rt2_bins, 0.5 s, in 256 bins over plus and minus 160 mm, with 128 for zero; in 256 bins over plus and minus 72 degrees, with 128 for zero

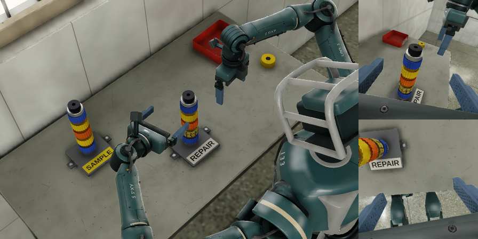R 401 -113 235, 0 0 -100, 0 -100 0, 110. L 460 122 280, 10 -96 -27, -99 -11 1, 110. Base. Camera -141 746 1375, 41 -46 -79, -78 -62 -4

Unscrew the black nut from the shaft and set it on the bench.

0 130 131 137 128 128 120 93 128 128 128 128 128 128 0 128 128 128
